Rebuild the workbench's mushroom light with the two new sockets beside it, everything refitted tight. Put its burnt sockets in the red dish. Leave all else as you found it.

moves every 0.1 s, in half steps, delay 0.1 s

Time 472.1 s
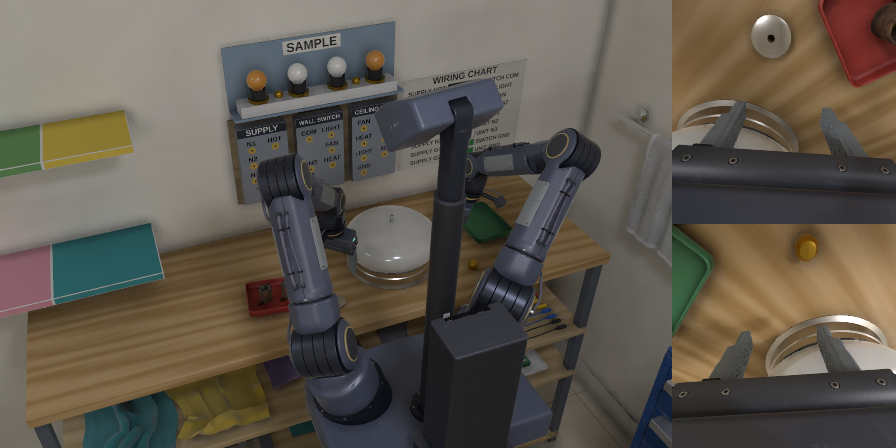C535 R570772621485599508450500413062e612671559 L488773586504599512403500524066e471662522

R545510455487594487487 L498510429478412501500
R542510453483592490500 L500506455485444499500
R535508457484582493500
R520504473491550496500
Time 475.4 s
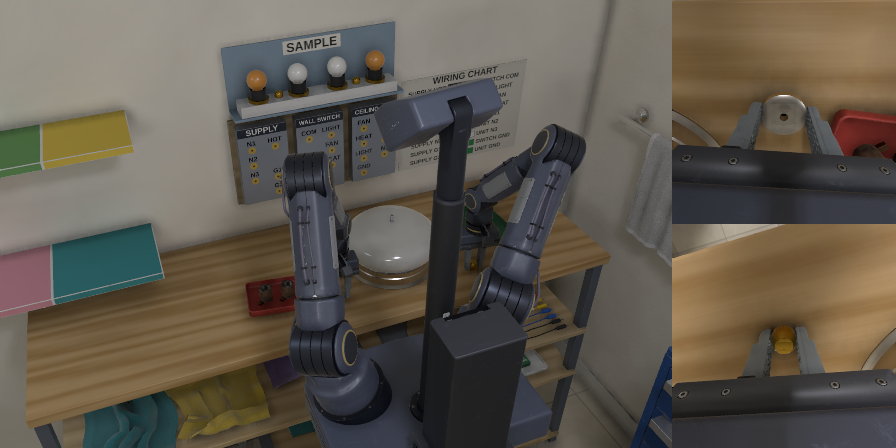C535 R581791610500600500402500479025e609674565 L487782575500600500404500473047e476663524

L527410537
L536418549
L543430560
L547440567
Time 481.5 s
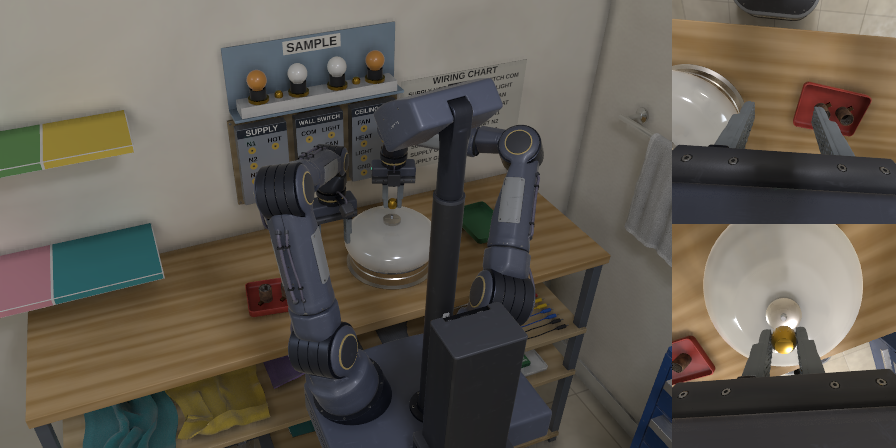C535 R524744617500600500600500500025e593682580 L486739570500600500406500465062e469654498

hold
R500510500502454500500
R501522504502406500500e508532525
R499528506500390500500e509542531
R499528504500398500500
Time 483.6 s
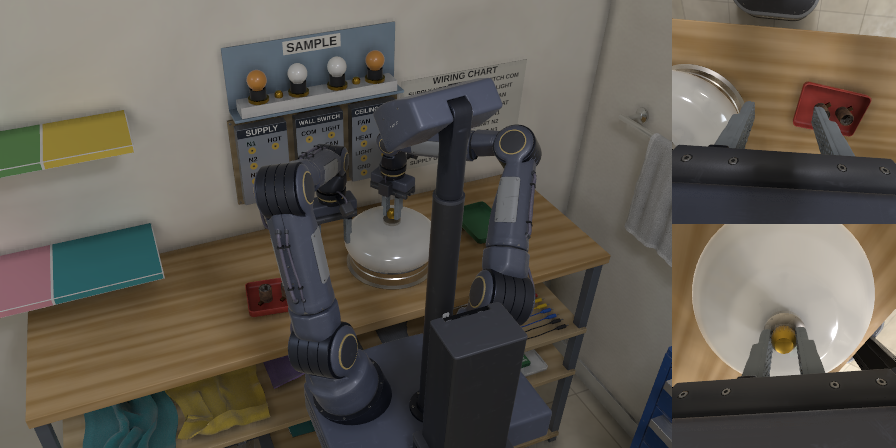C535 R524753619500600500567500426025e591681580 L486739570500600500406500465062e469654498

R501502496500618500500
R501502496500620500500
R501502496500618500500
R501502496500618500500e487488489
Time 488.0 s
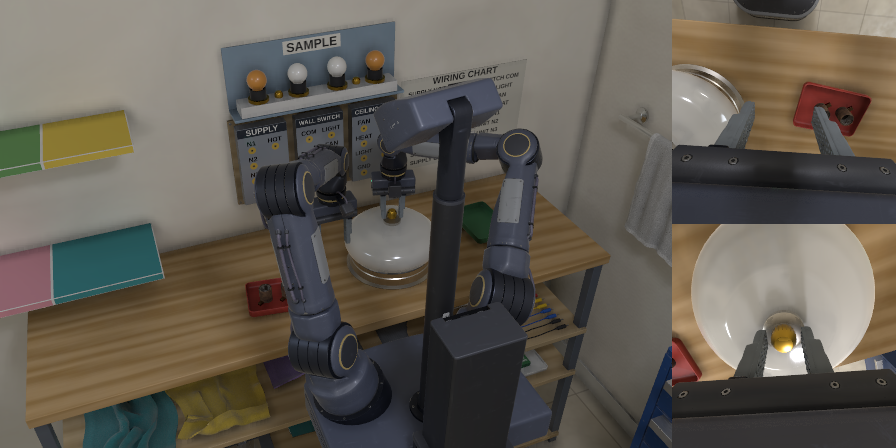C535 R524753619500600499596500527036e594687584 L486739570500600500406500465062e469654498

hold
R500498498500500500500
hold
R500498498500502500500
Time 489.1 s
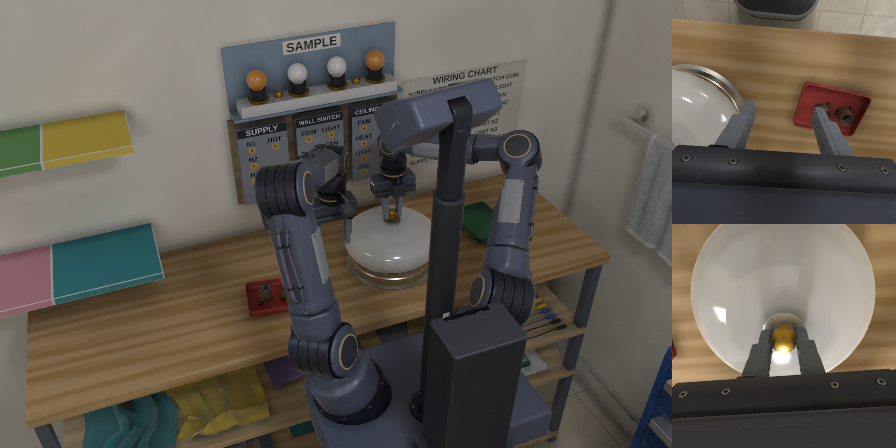C535 R524754619500600500594500534025e594687584 L486739570500600500406500465062e469654498

R500498498500598500500
R500498498500614500500
R501498498502616500500
R501498498502616500500e490480486
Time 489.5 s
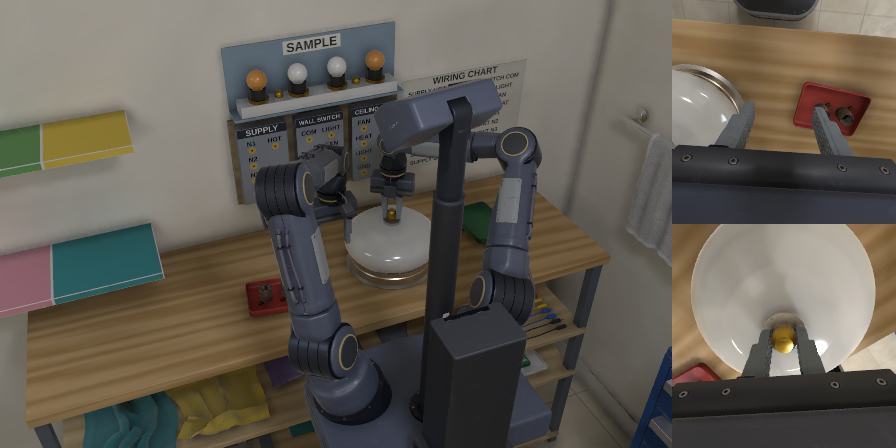C535 R524754619500600500591500458025e592683581 L486739570500600500406500465062e469654498

R501498498500618500500
R501498498500616500500
R501498498500614500500
R501498498500616500500
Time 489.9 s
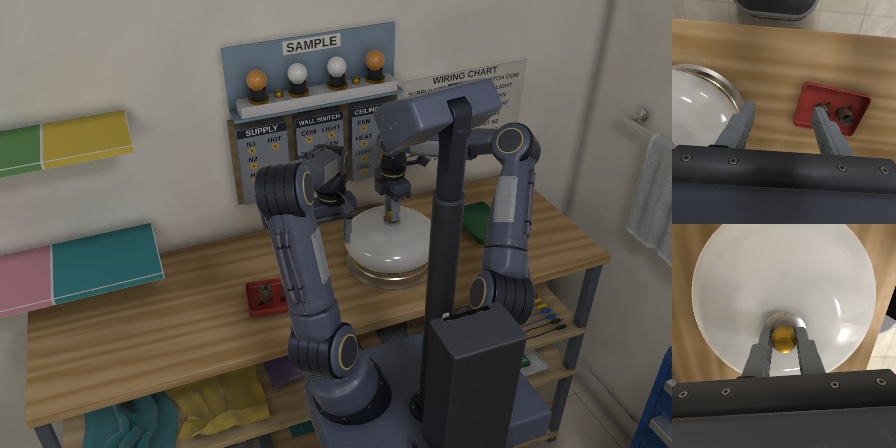C535 R524754619500600500526500403025e589678578 L486739570500600500406500465062e469654498

R503498495500618500500e487484487
R503498495500616500500
R503498495500616500500
R503498495500616500500
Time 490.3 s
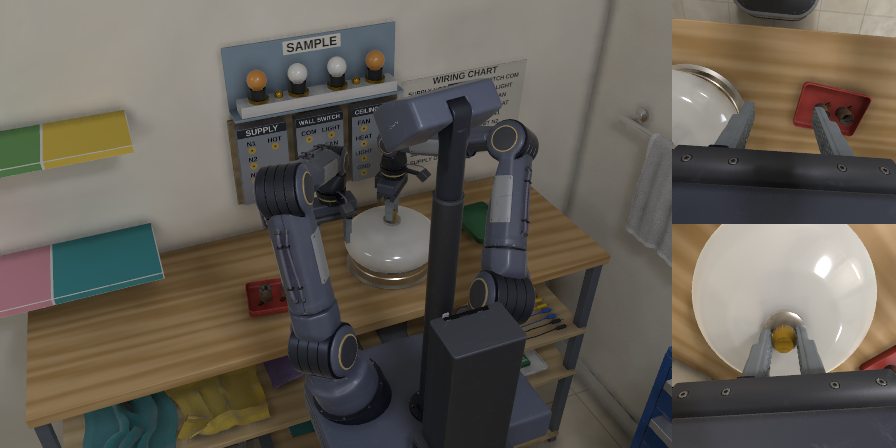C535 R524754619499600500442500419025e586674574 L486739570500600500406500465062e469654498

R503498493498616500500
R503498493498614500500
R501498494498616500500e484490492
R501498494498616500500
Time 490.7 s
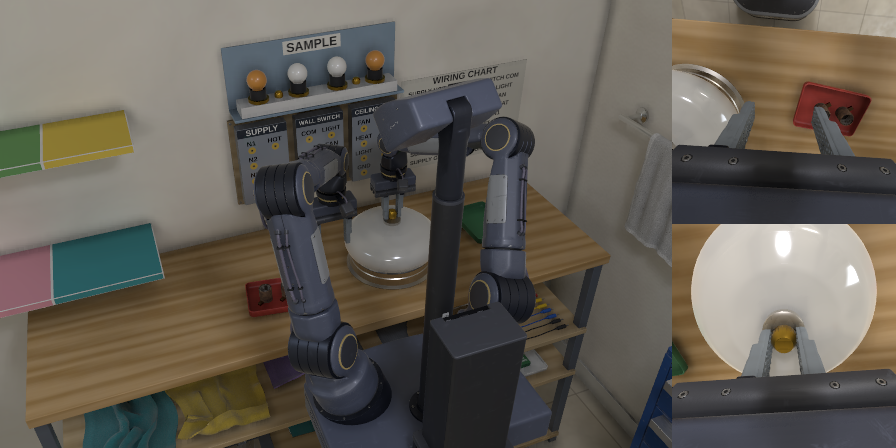C535 R524754619499600501400499492025e583671571 L486739570500600500406500465062e469654498

R501498494498616500500
R501498494498616500500
R501498494498616500500
R499498494500616500500
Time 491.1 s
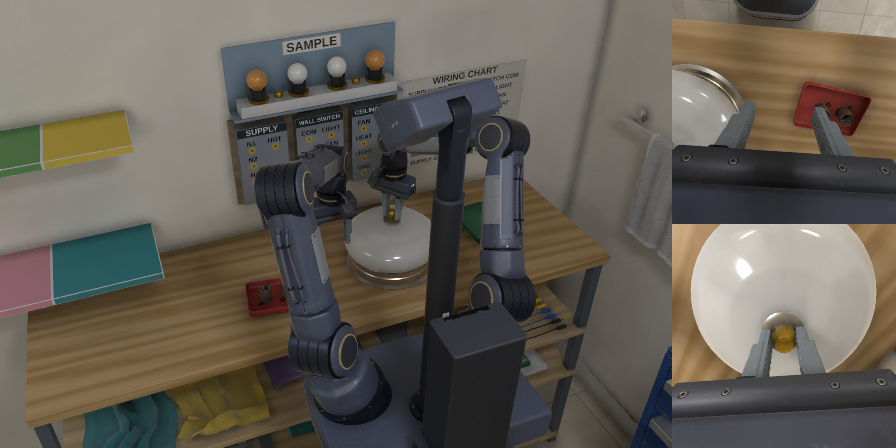C535 R525754619500600500430499572025e579668568 L486739570500600500406500465062e469654498

R499498494500614500500e484494492
R499498494498616500500
R499498494498608500511
R499498494500564500500
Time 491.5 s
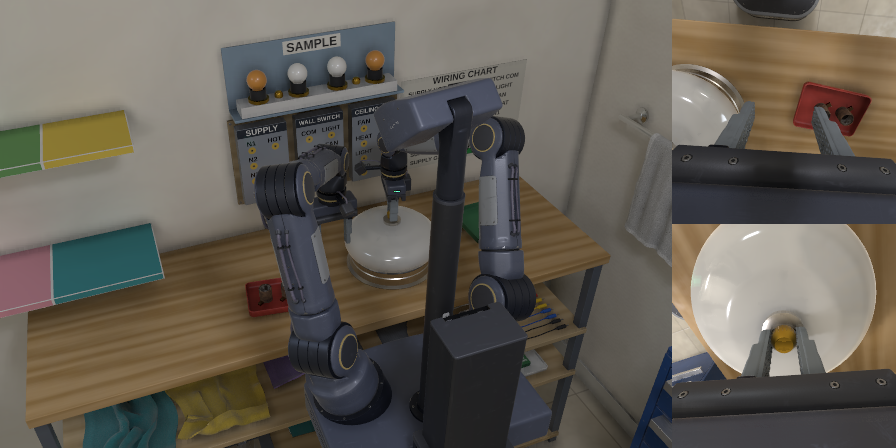C535 R525754619500600500507500600025e575666565 L486739570500600500406500465062e469654498

R499498496500510500500
R500498498500450500500
R500500498500406500500
R501500498500386500500
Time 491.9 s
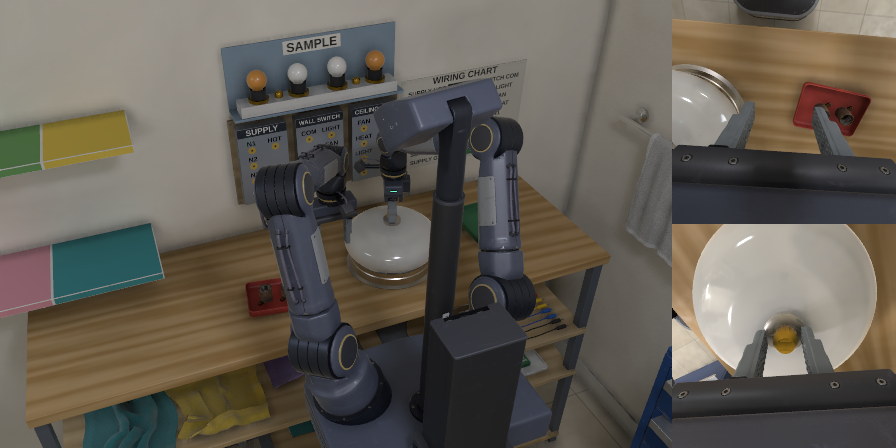C535 R524754619500600500480500598036e576667566 L486739570500600500406500465062e469654498

R501498498500384500500
R500498498500382500500e521514520
R500498498500382500500
R502500500500384500500
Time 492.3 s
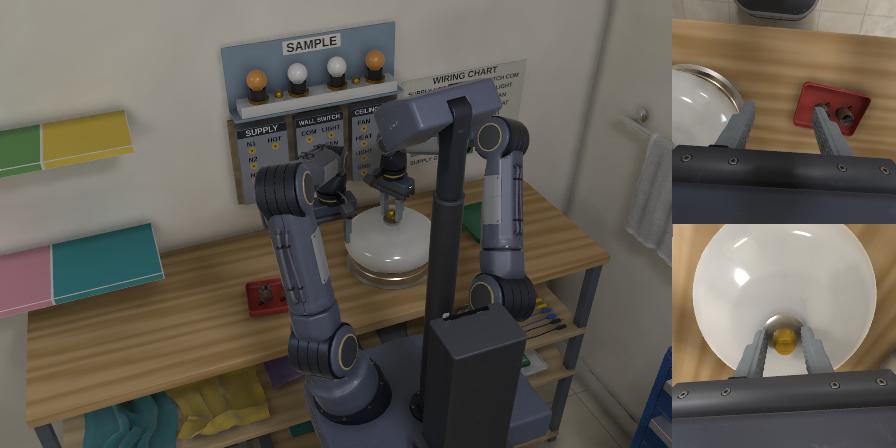C535 R524754619500600500412500547036e580669569 L486739570500600500406500465062e469654498

R501500498500384500500
R500498498500386500500
R500498498500382500500e519518518
R500498498500382500500
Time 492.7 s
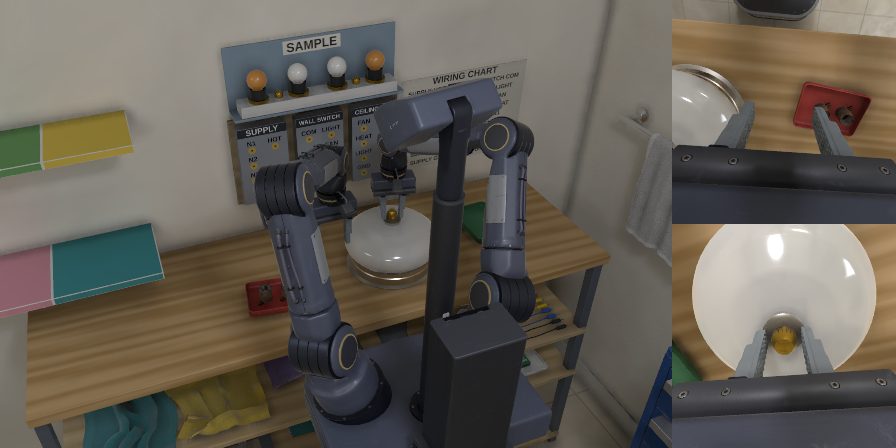C535 R524754619500600500407499462036e584672573 L486739570500600500406500465062e469654498

R501498498502386500500
R499498496502386500500
R500500498500384500500e515522521
R501500498500384500500
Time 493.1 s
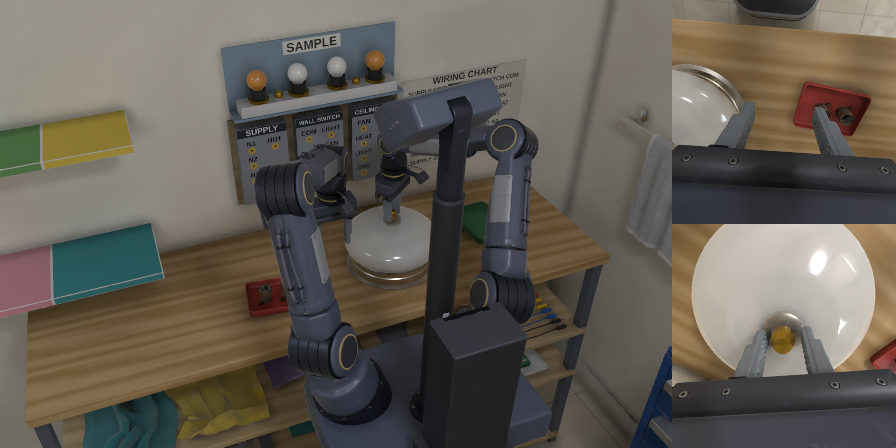C535 R524754619500600500469500405036e587676576 L486739570500600500406500465062e469654498

R501500498500384500500
R500498498500382500500
R500498498502382500500e513524520
R501498498502386500500
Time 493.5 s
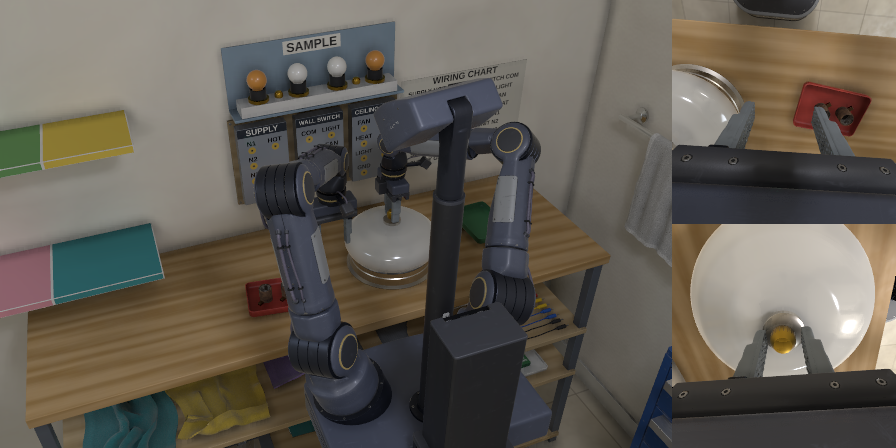C535 R524754619500600500553500415036e591680579 L486739570500600500406500465062e469654498

R501500498500386498500
R500498498500386500500
R500498498500382500500e513528520
R500498498500382500500
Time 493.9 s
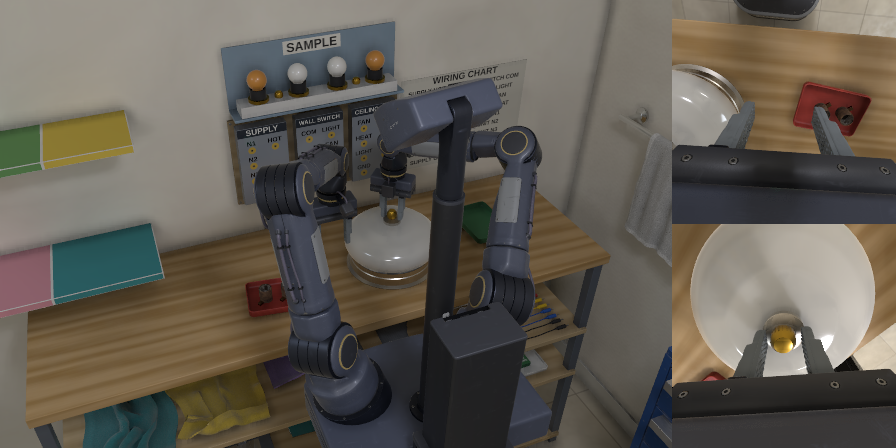C535 R524754619500600500599500486036e593685583 L486739570500600500406500465062e469654498

R500500498500394500486
R501500498500434500500
R501500498500482500500
R500498498
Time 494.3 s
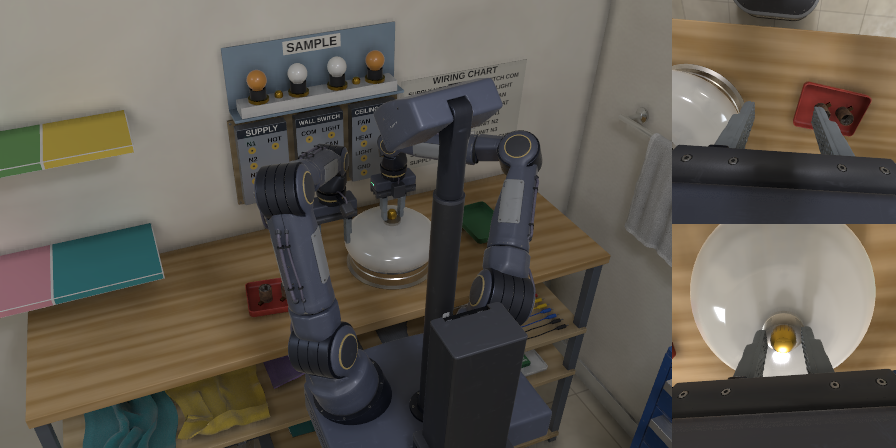C535 R525754619500600499594500535030e595688585 L486739570500600500406500465062e469654498

hold
hold
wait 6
R502496500502550500500
R502496500502598500500e491482490
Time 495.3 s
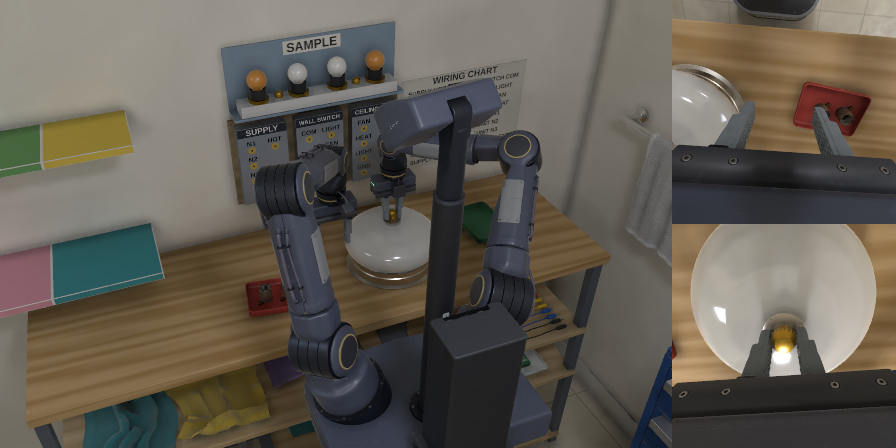C535 R524754619500600499596500529025e594687584 L486739570500600500406500465062e469654498

R502496500500614500500
R502496500500618500500
R502498500500616500500
R502498500500616500500
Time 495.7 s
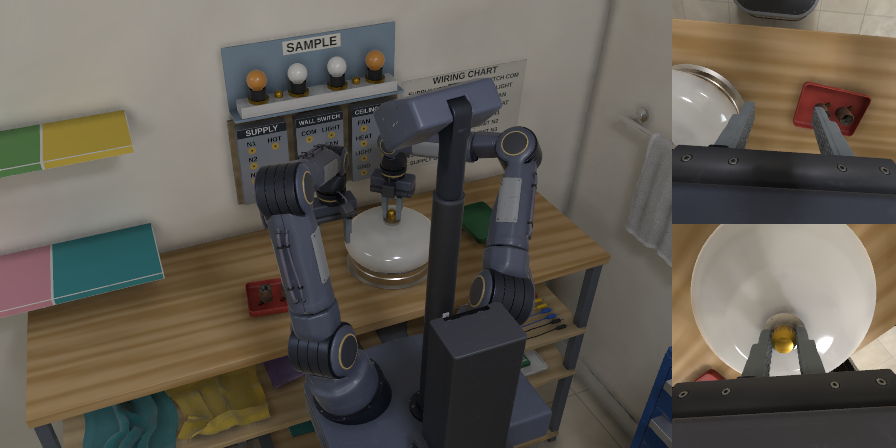C535 R524754619500600499586500448025e592682581 L486739570500600500406500465062e469654498

R502496500500618498500e487482487
R503496497500618498500
R503496497500616500500
R503498497500616500500
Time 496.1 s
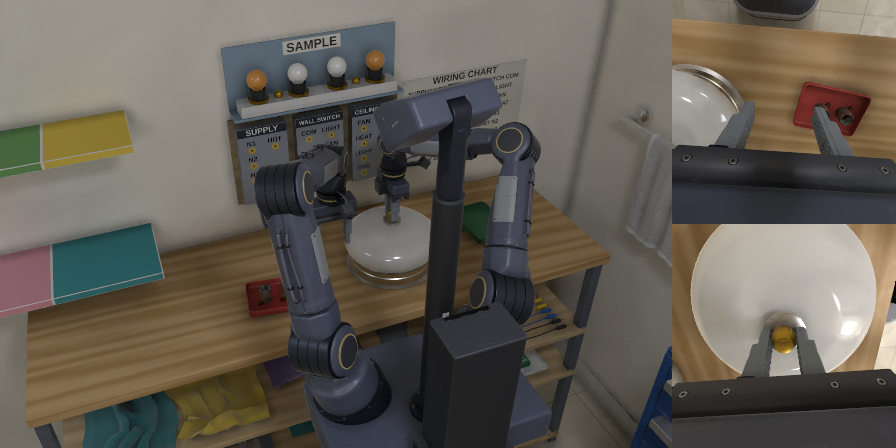C535 R524754619499600500515500401025e589677577 L486739570500600500406500465062e469654498

R503498497500616498500
R503498497500618498500e483486488
R503498495500618498500
R503498495500616500500
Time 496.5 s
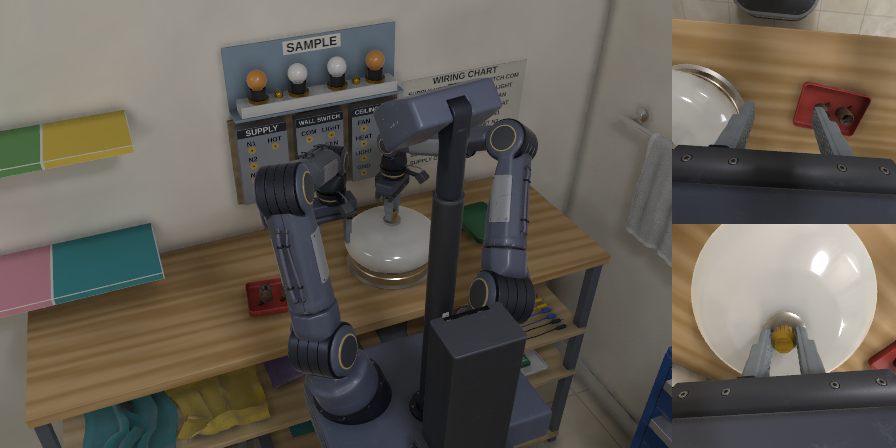C535 R524754619500600500433500426025e585673574 L486739570500600500406500465062e469654498

R503498495500614500500
R503498495498616500500
R501498496498616500500e483492490
R501498496500618500500
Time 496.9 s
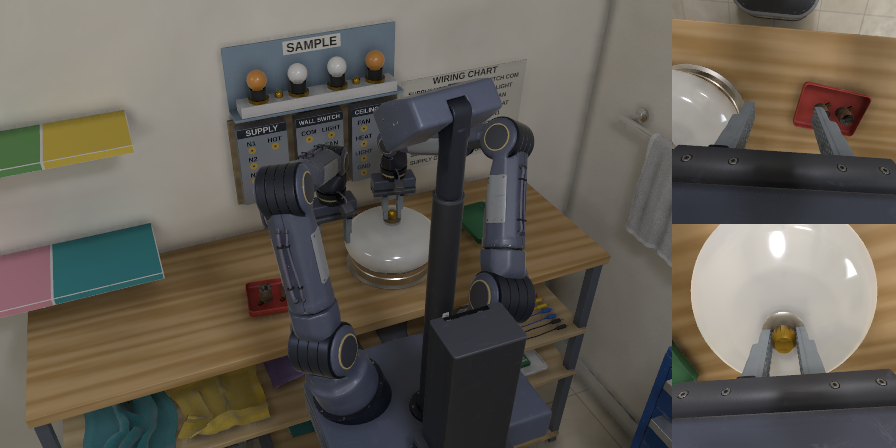C535 R524754619499600500400499502025e582670571 L486739570500600500406500465062e469654498

R501498496500616500500
R501498496498614500500
R501498496498618500500
R501498496500614500500e483492490
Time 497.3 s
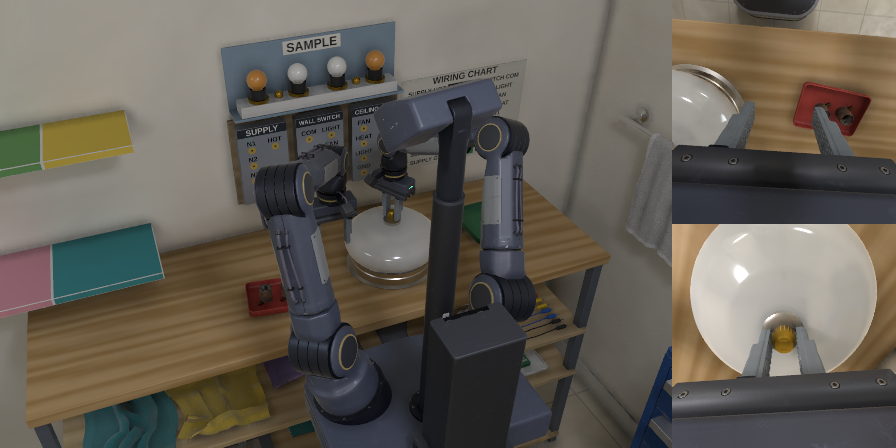C535 R525754619500600500438500578025e577668567 L486739570500600500406500465062e469654498

R501498496500616500500
R499498496500608500511
R499498496500566500500
R499498496500512500500
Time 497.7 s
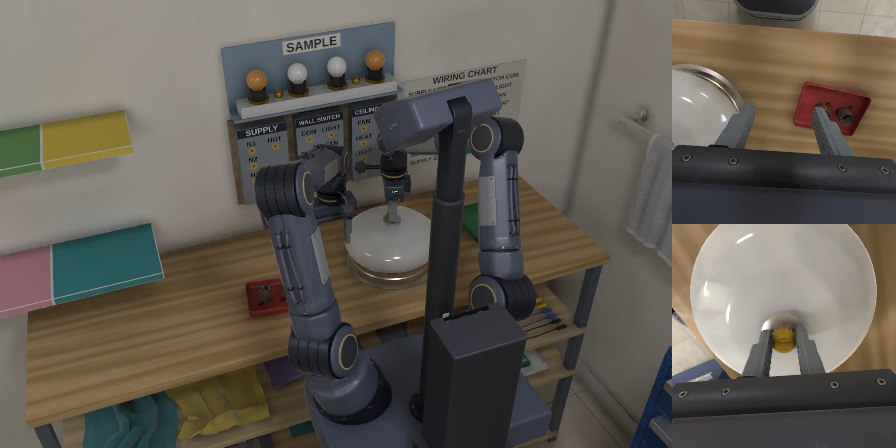C535 R525754619500600500513500599025e574666565 L486739570500600500406500465062e469654498

R500498498500452500500
R501498498500408500500
R501498498500390500500
R502498500500388500500e521512520
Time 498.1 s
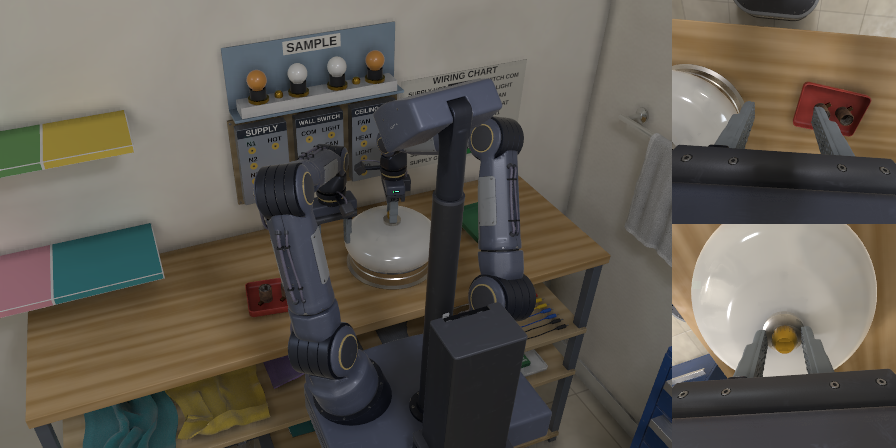C535 R525754619500600500470500595036e577667567 L486739570500600500406500465062e469654498

R500498500500386500500
R500498498500386500500
R500500498500388500500
R501500498500388500500
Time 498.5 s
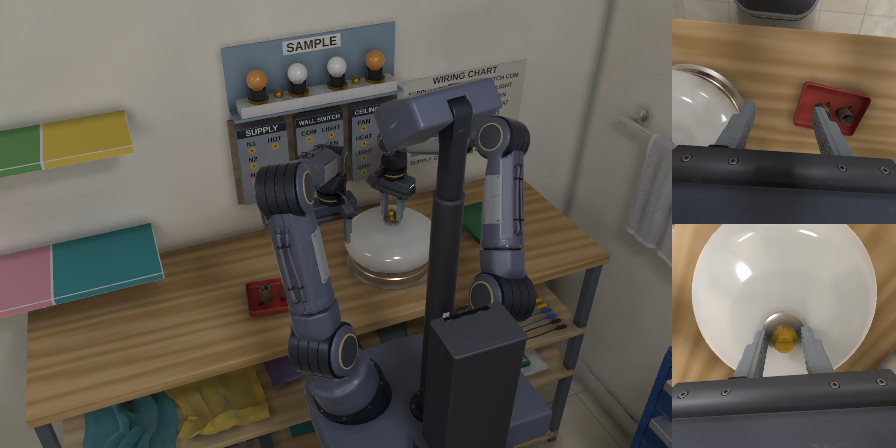C535 R524754619500600500408500540036e581670570 L486739570500600500406500465062e469654498

R501498498500384500500e521518518
R501498498500386500500
R500500498502388500500
R500498498502388500500
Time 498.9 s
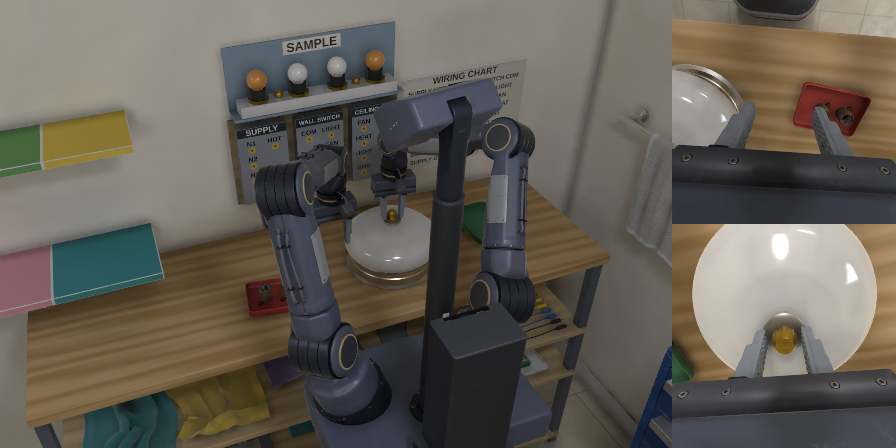C535 R525754619500600500410499456036e585673573 L486739570500600500406500465062e469654498

R499498496500388500500
R500498498500386500500e517522521
R500500498500386500500
R501500498500384500500
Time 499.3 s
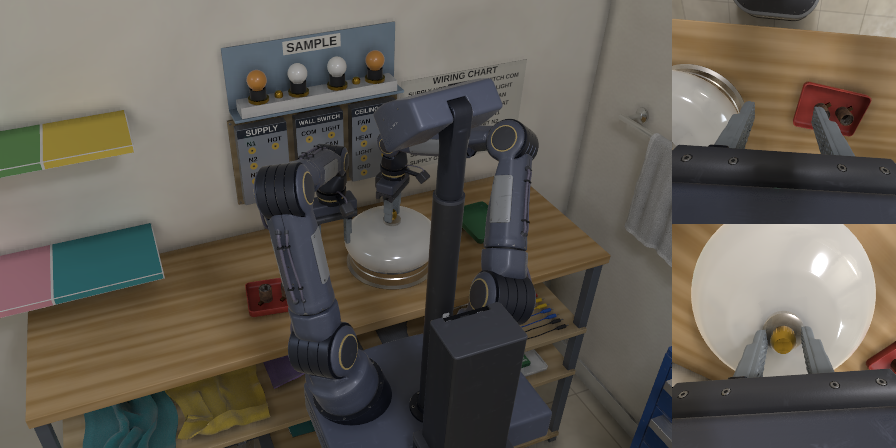C535 R524754619500600500474500404036e588677577 L486739570500600500406500465062e469654498

R501498498500386500500
R501498498502388500500
R500498498502388500500e513524520
R500500498500386498500
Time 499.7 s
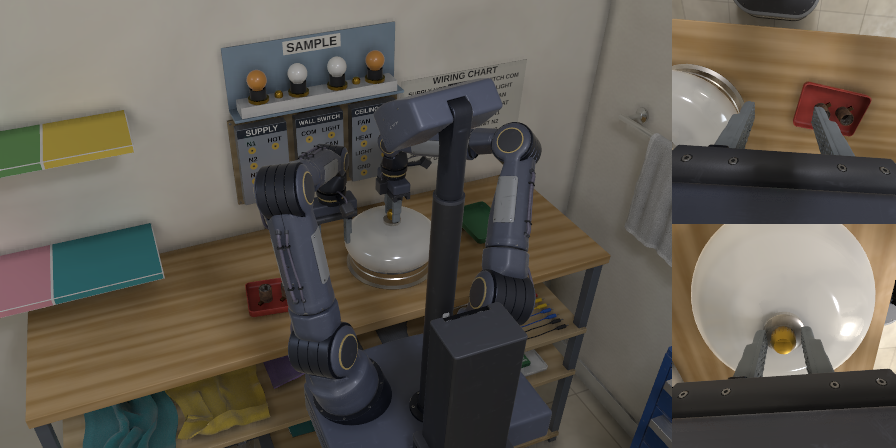C535 R525754619500600500555500417036e591681580 L486739570500600500406500465062e469654498

R500500498500384500500
R500498498500394500486
R501498498500438500500
R501498498500480500500
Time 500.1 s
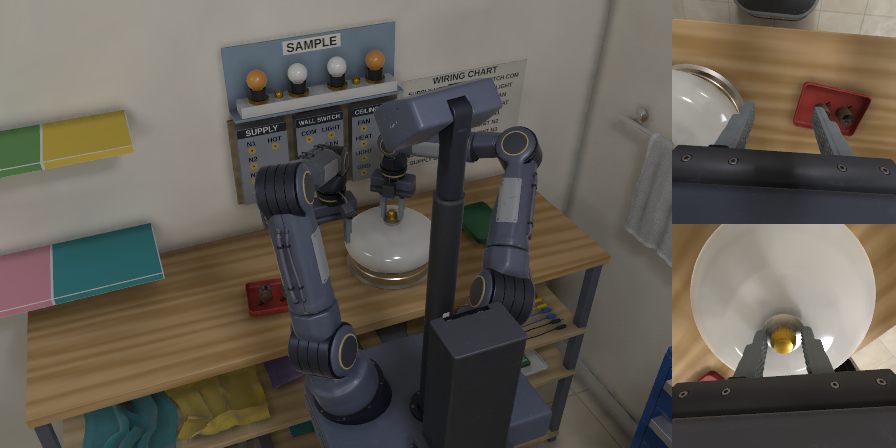C535 R525754619500600500598500480036e593685583 L486739570500600500406500465062e469654498

hold
hold
R501498498500502500500
hold
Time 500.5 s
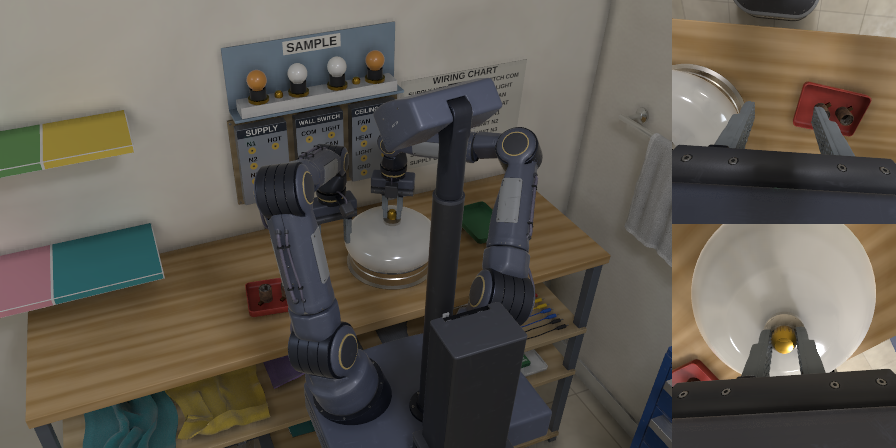C535 R524754619500600500599500483025e593685583 L486739570500600500406500465062e469654498

hold
hold
R501498498500548500500
R501500498500596500500e489486490
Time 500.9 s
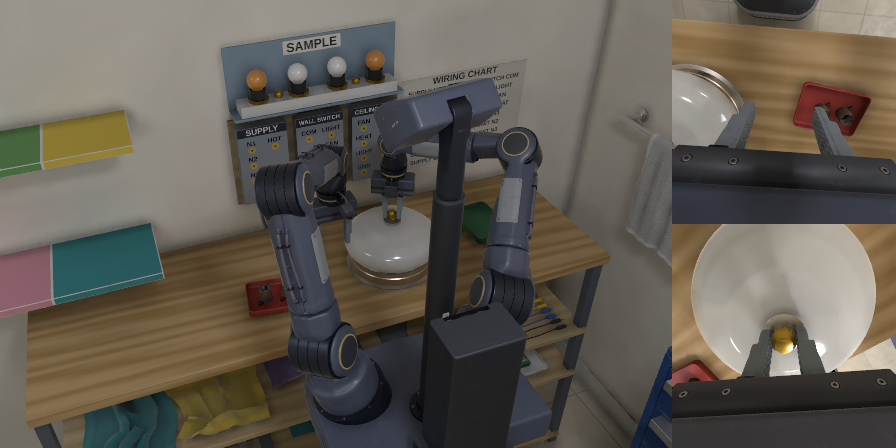C535 R524754619500600500595500469025e593684582 L486739570500600500406500465062e469654498

R501500498500614500500
R501500498500614500500
R501500498500614500500
R501500498500614500500e485484489
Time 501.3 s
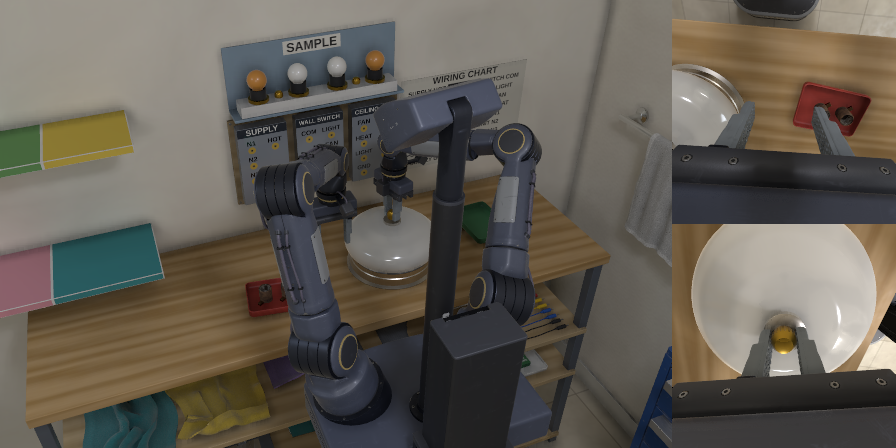C535 R525754619500600500539500408025e590679578 L486739570500600500406500465062e469654498

R501500498500614500500
R500500498500616500500
R500500498500614500500
R500500498500614500500
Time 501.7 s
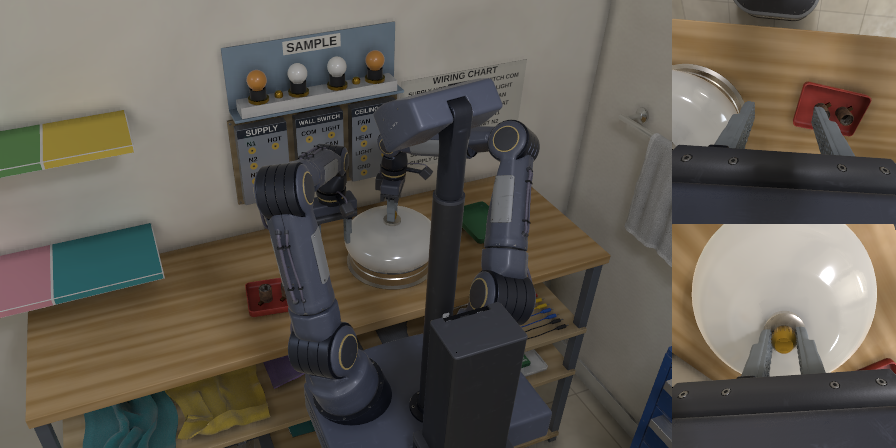C535 R525754619500600500456500410025e587675575 L486739570500600500406500465062e469654498

R501500498500614500500e486488491
R501500498500616500500
R501500498500614500500
R500500498500616500500
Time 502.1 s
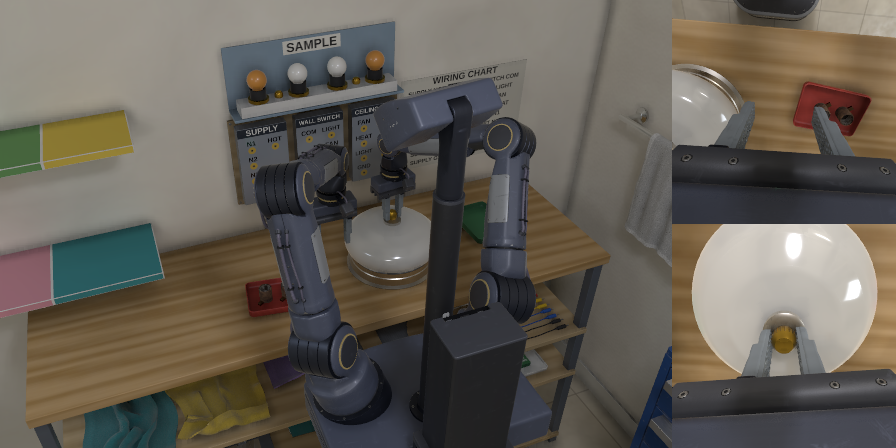C535 R525754619500600500403500474025e583672572 L486739570500600500406500465062e469654498

R500500498500614500500
R500500498500612500500
R501500498500614500500e485492489
R501500498500614500500
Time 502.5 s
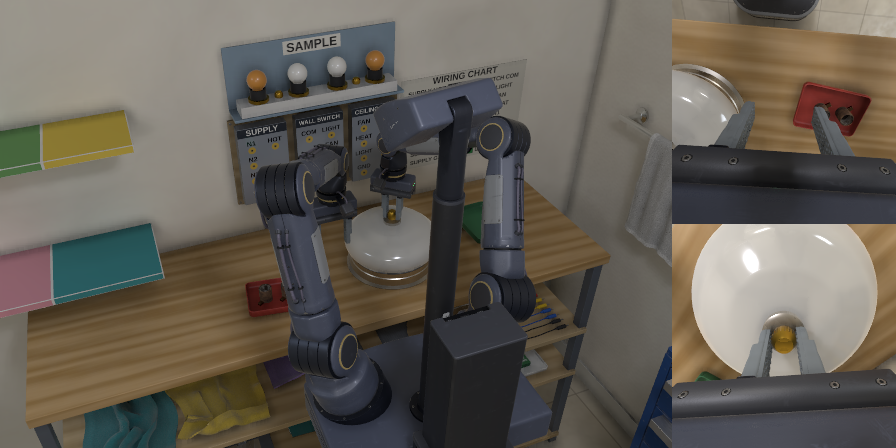C535 R525754619500600500417500556025e579669569 L486739570500600500406500465062e469654498

R501500498500614500500
R501500498500612500500
R501500498500614500500
R501500498500604500511
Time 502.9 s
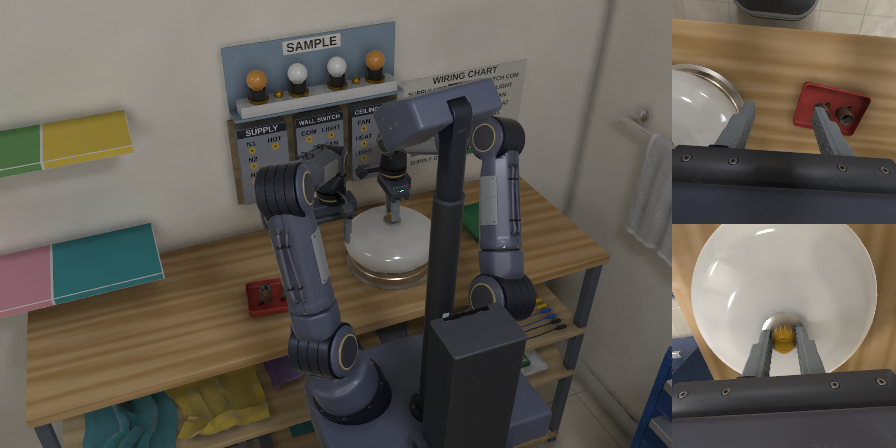C535 R524754619500600500487500599025e575667566 L486739570500600500406500465062e469654498

R501500498500566500500
R501498498500510500500
R501498498500450500500e513506511
R500498498502406500500
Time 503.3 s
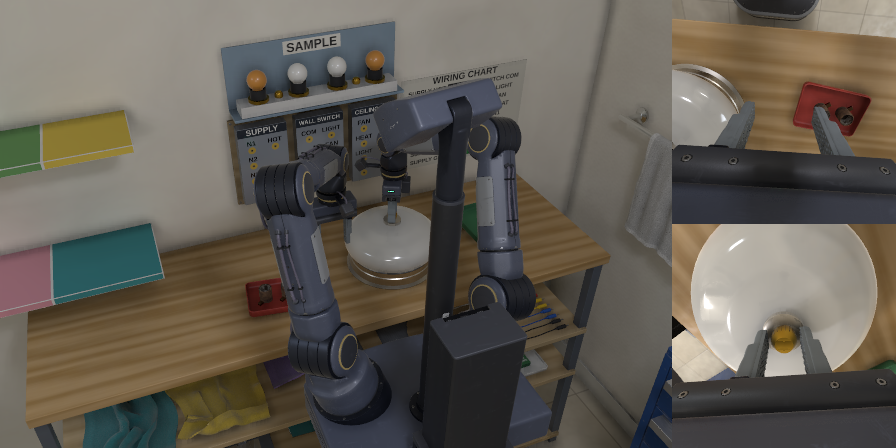C535 R525754619500600500500500600036e575666566 L486739570500600500406500465062e469654498

R500500498502386500500
R500498498500382500500
R500498498500386500500
R500498498500384500500e521516520
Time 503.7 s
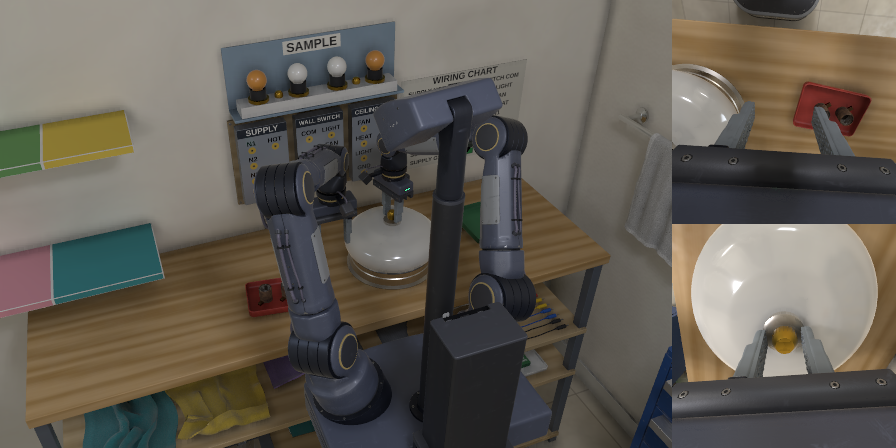C535 R525754619500600500424500565036e579668568 L486739570500600500406500465062e469654498

R501500498500384500500
R502498500500384500500
R500498498500382500500
R500498498500382500500
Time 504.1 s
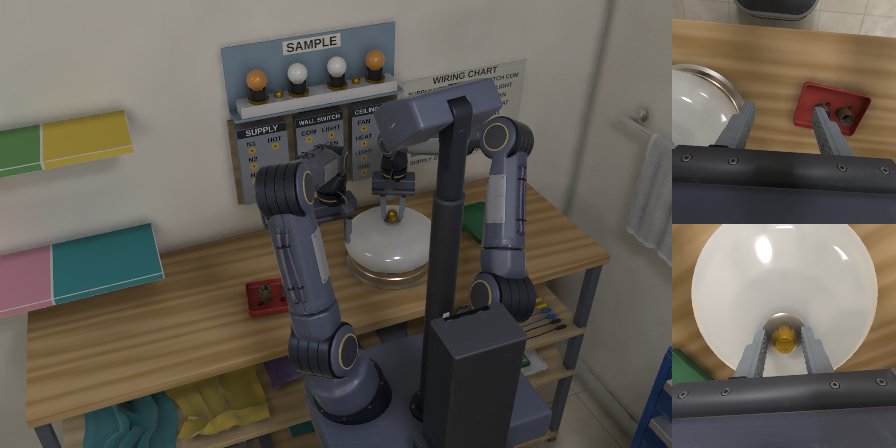C535 R525754619500600500401500485036e583671572 L486739570500600500406500465062e469654498

R500500498500382500500
R500500498500386500500e517520519
R501498498500384500500
R501498498502384500500
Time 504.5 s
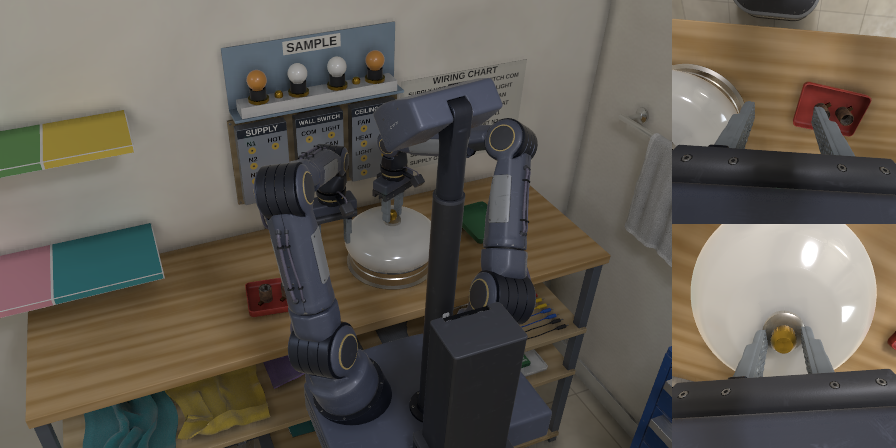C535 R525754619499600499448499414036e587675575 L486739570500600500406500465062e469654498

R500498498502384500500
R499500496500386498500e515524521
R500500498500384500500
R501500498500384500500
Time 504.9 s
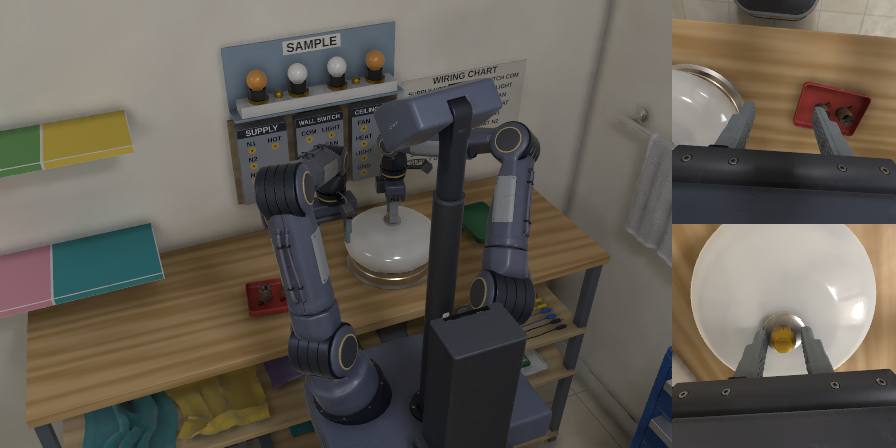C535 R524754619500600500533500405036e590679579 L486739570500600500406500465062e469654498

R501498498500384500500
R500498498502386500500
R500498498502384500500e513528520
R501500498500384500500
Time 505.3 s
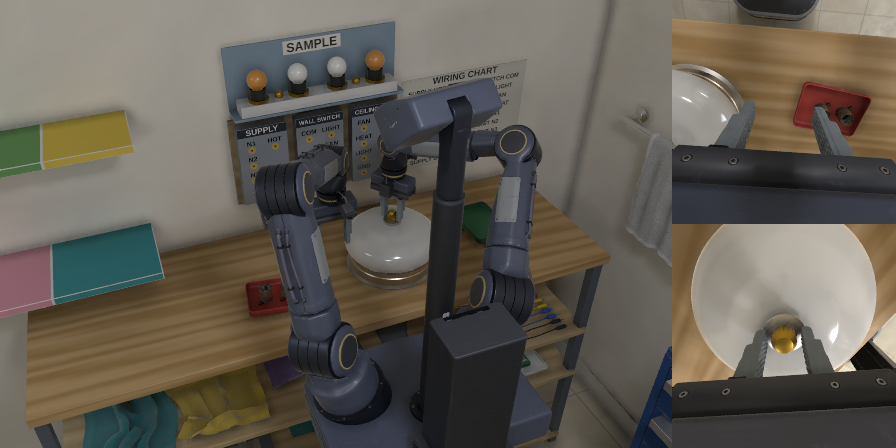C535 R525754619500600500593500464036e593684582 L486739570500600500406500465062e469654498

R500500498500384500500
R500498498500392500464
R500498498500436500500
hold
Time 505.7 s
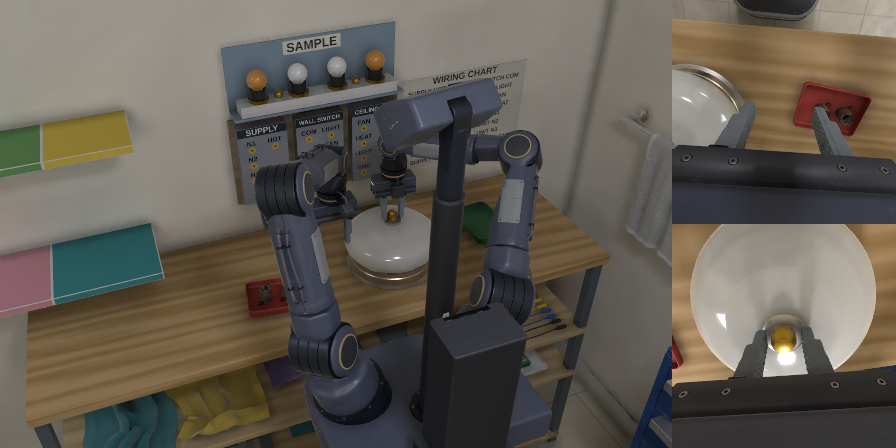C535 R525754619500600500594500534036e595688585 L486739570500600500406500465062e469654498

hold
R501498498
R501498498502502500500
hold
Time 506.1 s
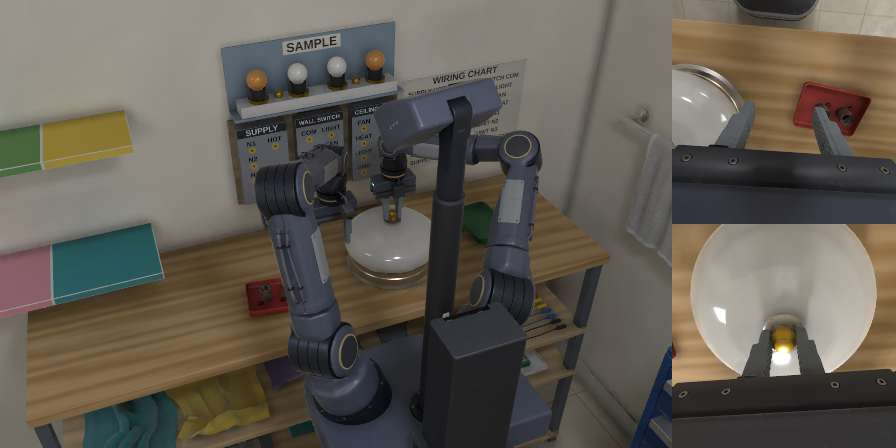C535 R524754619500600500594500534025e595688585 L486739570500600500406500465062e469654498

hold
hold
R501498498500546500500
R501498498500592500500e490486492
R501498498500610500500
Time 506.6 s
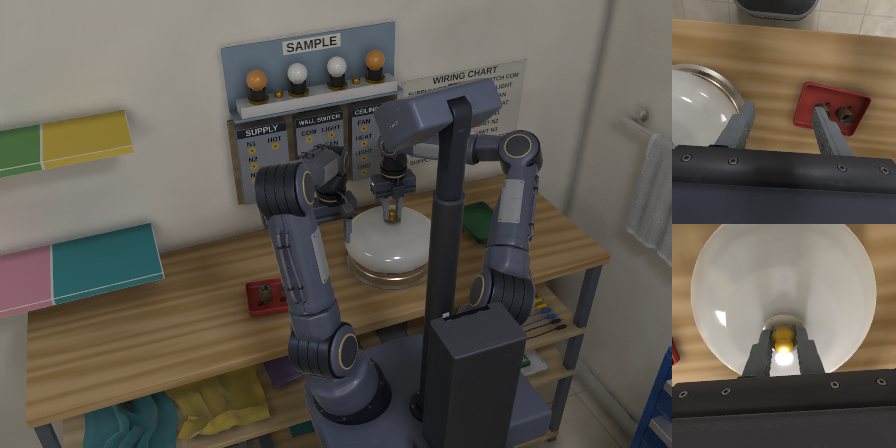C535 R524754619500600500599500513025e594686583 L486739570500600500406500465062e469654498

R501498498500612500500
R501498498500612500500
R501498498500608500500
R501500498500608500500e489486490
